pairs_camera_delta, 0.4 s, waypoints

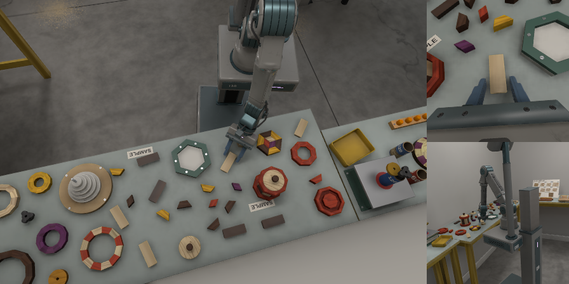R 75 54 1141, -35 78 51, -87 -47 13, 46. Base. Camera 1097, 6 -36 -93

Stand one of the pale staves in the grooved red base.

position x=+0 y=+1 z=+3 rotation rx=+0.1 ry=-0.2 rz=-0.5
